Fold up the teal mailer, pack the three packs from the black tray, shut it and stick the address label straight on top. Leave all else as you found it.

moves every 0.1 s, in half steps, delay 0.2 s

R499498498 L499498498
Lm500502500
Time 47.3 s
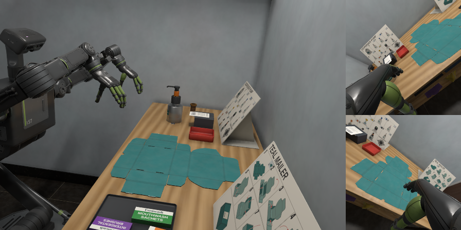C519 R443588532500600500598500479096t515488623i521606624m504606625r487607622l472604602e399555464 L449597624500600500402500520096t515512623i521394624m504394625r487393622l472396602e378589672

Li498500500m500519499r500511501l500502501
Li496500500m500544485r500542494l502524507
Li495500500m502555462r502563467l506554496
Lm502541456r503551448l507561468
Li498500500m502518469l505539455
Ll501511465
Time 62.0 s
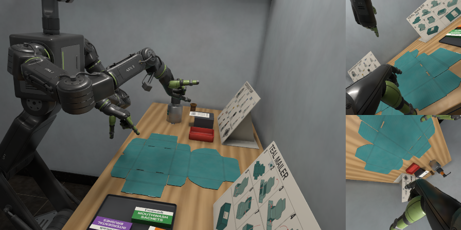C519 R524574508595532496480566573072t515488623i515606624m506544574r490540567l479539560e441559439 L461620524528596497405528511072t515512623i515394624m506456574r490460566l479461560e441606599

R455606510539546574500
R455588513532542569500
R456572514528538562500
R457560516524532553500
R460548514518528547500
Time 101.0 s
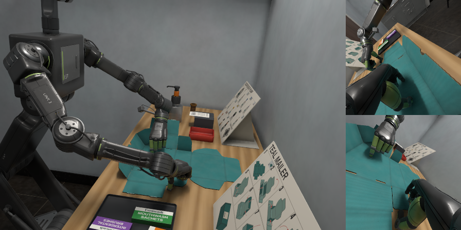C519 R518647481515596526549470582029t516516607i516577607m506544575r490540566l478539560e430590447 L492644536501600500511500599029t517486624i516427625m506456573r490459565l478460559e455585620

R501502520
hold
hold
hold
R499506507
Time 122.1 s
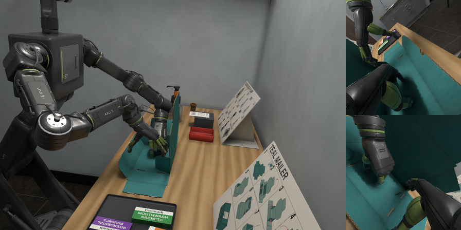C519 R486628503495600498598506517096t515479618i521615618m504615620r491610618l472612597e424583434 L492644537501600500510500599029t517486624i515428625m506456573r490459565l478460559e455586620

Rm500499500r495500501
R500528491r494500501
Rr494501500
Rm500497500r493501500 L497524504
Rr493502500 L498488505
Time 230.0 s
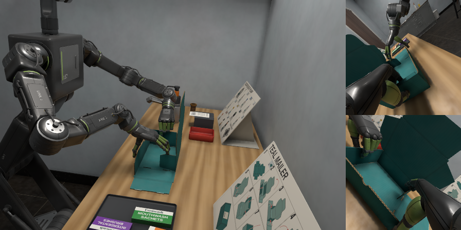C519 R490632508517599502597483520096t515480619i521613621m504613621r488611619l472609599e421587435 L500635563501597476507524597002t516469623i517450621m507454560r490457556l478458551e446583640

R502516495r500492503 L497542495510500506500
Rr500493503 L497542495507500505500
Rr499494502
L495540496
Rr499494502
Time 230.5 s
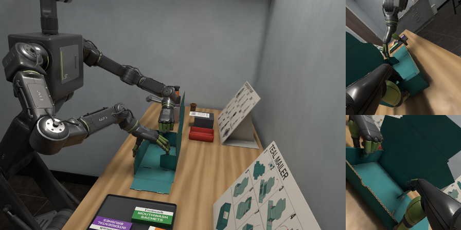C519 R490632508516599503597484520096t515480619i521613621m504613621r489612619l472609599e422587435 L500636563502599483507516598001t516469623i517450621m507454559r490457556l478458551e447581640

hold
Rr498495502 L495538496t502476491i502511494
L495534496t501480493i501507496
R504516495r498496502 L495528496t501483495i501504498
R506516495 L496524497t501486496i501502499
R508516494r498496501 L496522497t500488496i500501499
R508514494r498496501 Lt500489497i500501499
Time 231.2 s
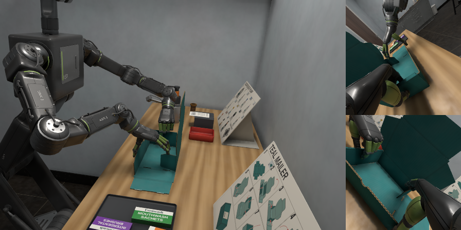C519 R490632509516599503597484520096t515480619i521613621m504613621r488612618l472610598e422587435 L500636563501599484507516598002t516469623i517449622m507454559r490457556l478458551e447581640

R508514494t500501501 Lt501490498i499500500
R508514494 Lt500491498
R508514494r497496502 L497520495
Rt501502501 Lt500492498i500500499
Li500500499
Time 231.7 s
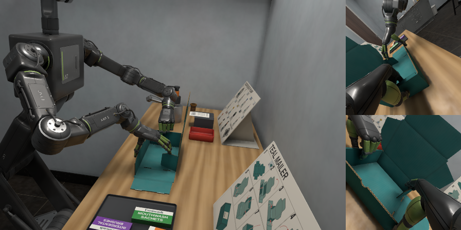C519 R492632508516599503597484520096t515480619i521613621m504614621r488614617l472610598e422587435 L500636563501599483507517598003t516468623i517447622m507454560r490457556l478458551e447581640

Rr499494503 Li500499500
Rt501503501r499493503 Li500500501
R500514496i500498500m500498501r500494503l500499500 Lt500490497i500502500
R500516496t501503501 Li500503499
R498516496t500503501m499497501r500493504
Rt500503501i500499501m499498500r500490505l499497502 Lt501490497
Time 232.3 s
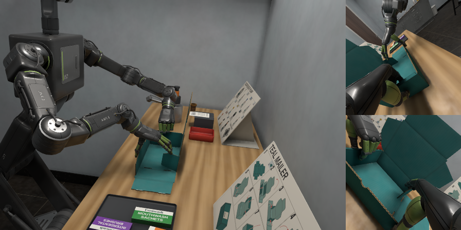C519 R492632508516599503597484520096t515481619i521611621m505614622r487616617l473607600e422586436 L500636563500599483506517598003t516468623i517446622m507454560r490457556l478458551e447581640

R498516496t500507502i500497501m499497500r500491505
Rt500510503i500495502m500495501
hold
Rt500506502r501491503
Rm499496501
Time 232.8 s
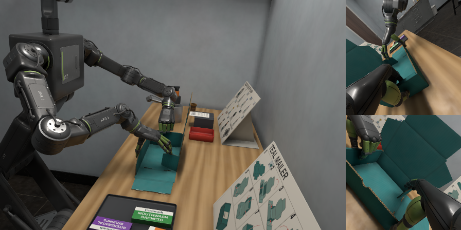C519 R492632508517599503597483519096t515487621i521607622m505612622r487616618l472603603e422587435 L500636563501599483507517598003t516468623i517447622m507454560r490457556l478458551e447581640

Rt500503501r501491503
Rt500501500i500501500m499498501
Rt500498500i500502500m499499501 L496520497
Rt501497499i500503499 Lt501485496i501506498
Rt501497499m499500500 Lt502477492i503514494m499501503
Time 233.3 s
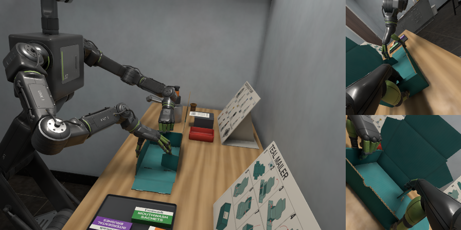C519 R492632508516599502597483519096t515487621i521607623m505611622r487615618l472603603e422587435 L500636563500599483507517598003t516468623i517447622m507454560r490457556l478458551e447581640

L496522497t502477491i503514493
Rt499499500r500491503 L496526497502500504500t502474490i502516492
Rt499498499i500502499m499500500r500498500l500504497 L495530496
Rr501497500 L497536495502500504500
Rr501496501 L497538495
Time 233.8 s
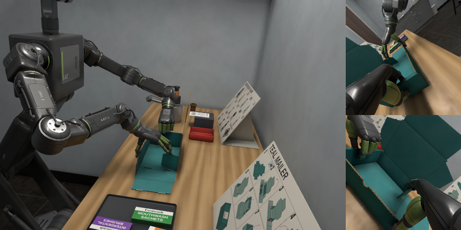C519 R492632508517599502597483519096t515483621i521610622m505612622r487615618l472603603e422587436 L500636563501599484506516598001t516467623i520448622m506454560r490457556l478458551e447581640

R504502498500500500500m498499500 L504502498500500500500
Rr501494503
Rr501495502
Rr501495502 Lt502476490i500517491
R496502500
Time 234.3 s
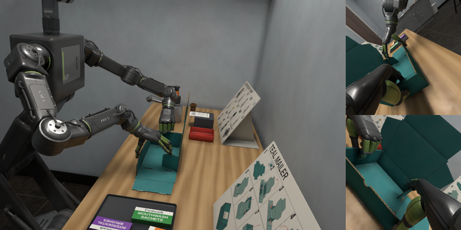C519 R493632508518598502596482519096t515482620i521611621m504612622r487613618l473604602e422587435 L501636562502599484506516599000t516466623i520447623m506454561r490457556l478458551e447581640

Rm500499500
hold
L495506498
R496508500501500506500r501496502 L492522497500500504500
R493514499501500511500 L486542496502502508500
R493516499501500511500r501495502 L486546499
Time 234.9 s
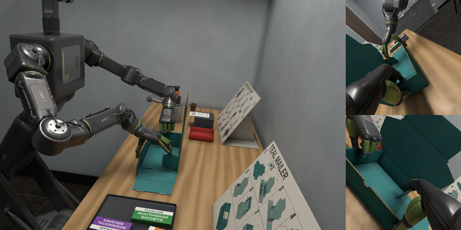C519 R493632508517598502597483519096t515482620i521611621m504612622r487613618l473604602e422587435 L501636562502599484506516598000t516466623i519447623m506454561r490457556l478458551e447581640

hold
Rm500499501
Rr501493503
Rr501492503
R499512498 Lt503476491i501514493
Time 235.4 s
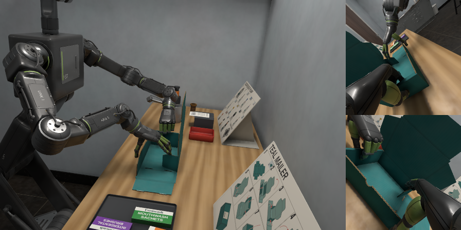C519 R492632508516599503597484519096t515482620i521611621m504613622r487615618l473604602e422587436 L501636562501599484506516598001t515467623i519448622m506454560r490457556l478458551e448582639

R494492492m500497500r501491503 L488536499t502478492i500513494
R485468488 L491526500t502480493i501511495
R480454483501494506500m500499500r501494502 L493516499t502481494i502510496
R475456479500488504500m500501500r500503499 L495508498t502482494i502510496
R477472478499482503500r499506498 L496506497i502509496
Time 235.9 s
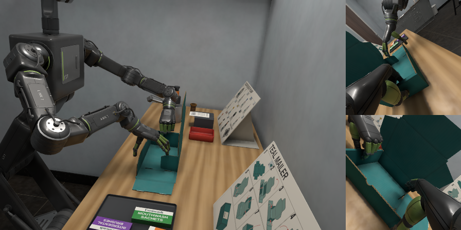C519 R490629507513599503597486519096t515482620i521611621m504611622r488607620l473604602e422585434 L500636562499599484506516599001t515467623i517448622m506454560r490457556l478458551e448582639

R483486484499478503500 Lt502483495
R484496491497476504500l500503498 Lt502484495
R484498491497474504500
R486500491499472503500l499503498 L496508500
R489502492499472503500l499503498 Li500509496
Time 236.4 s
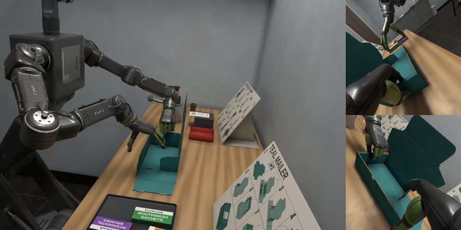C519 R484623502509600503592490538096t515482620i521611621m504611622r487612619l473605602e417576425 L501636562499599484506516599001t515467624i518447623m506454561r490457556l478458551e448582639

R487504493497472504500l499503498 L496508500
R487504493497470504500e498474488 Lt502485495
R487504493498470505500l499503498e501472488
R489502492499472503500l499503498
R489504492499472503500l499503498
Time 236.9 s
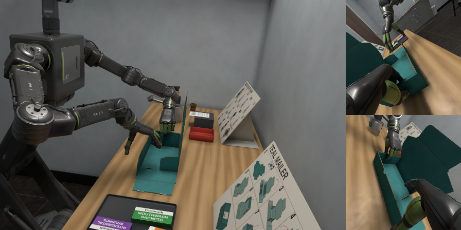C519 R481624500505600503578494562096t515482620i521611621m504612622r487612619l473606601e416570422 L501636562499599484506516599001t515467624i517447623m506454561r490457556l478458551e448582639

R488502495499472503500l499503498
R492500497499482503500l499503498
Rl500502498
Rl500501499
hold
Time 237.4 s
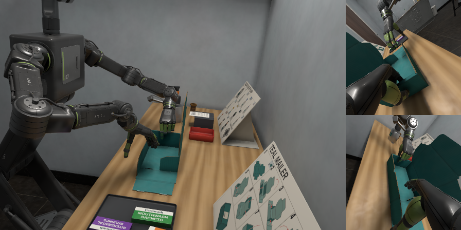C519 R478625499502600503563496577096t515482620i521611621m504612622r487612619l471610599e416567421 L500636562499599484506516599001t515467624i517447623m506454561r490457556l478458551e448582639

hold
hold
R498502501
R498504501
hold
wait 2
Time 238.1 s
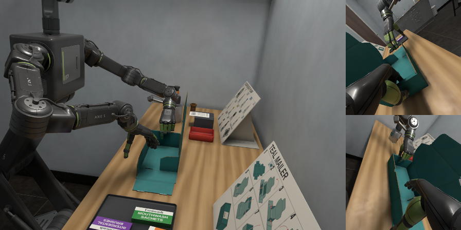C519 R478626499502600503563496577096t515482620i521611621m504612622r487612619l472610598e416568421 L500636562499599484506516599001t515467624i517447623m506454561r490457556l478458551e448582639

R500494496501498497500 L496484497t501491498i501505498m500500501
R503492492 L495460496503500501500t500499500i500501500
R501492493501500497500 L498436488512502498500t500502500i500499500e523460501
L496430480524506499500t500504500i499497500
L494450449521504498500t500509500i499490501m500500502r500501502l500501501
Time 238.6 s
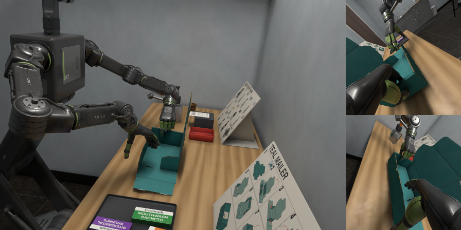C519 R479625498503600504563495578096t515482620i521611621m504612622r487612619l472610598e415567420 L500629561498599489507512599003t515468624i517445624m506454562r490457556l478458551e450577639

L491480423513502500500t500516500i499479501m500501503r500502503l500502504
R498500501 L489512420i499482501m500502507r500503504l500501503
L492538429t500508500m500503506r500501505l501501505
L494568454i500496501m500501507
L495584478499500498500m500500505r500500504l500500503
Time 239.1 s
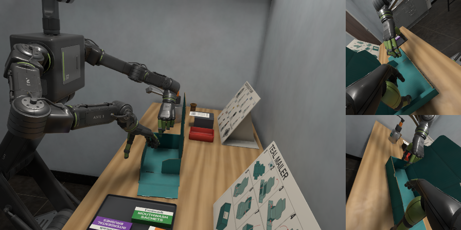C519 R479625498503600504563495578096t515482620i521611621m504612622r487612619l472610598e415567420 L499627543498600500509500600028t515484624i515425625m506457569r490459561l478460555e458576626

L496576493l500500502
L497554499r500500502l500500502e494520485
L498544501m500500501r500500502e495516487
L498538501e496514488
L497532504
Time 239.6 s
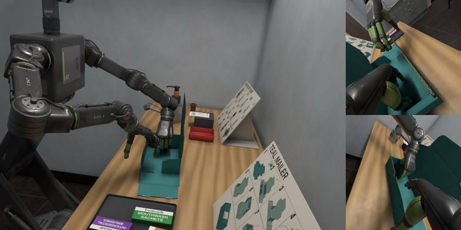C519 R479625498503600504563495578096t515482620i521611621m504612622r487612619l472610598e415567420 L499644540499600499509501600030t515485624i516424625m506457574r490459565l478460559e457583620

L497532506t499497501i499497500
Lt499496501
Lt499495501i499496500
hold
Lt499495501i499496501
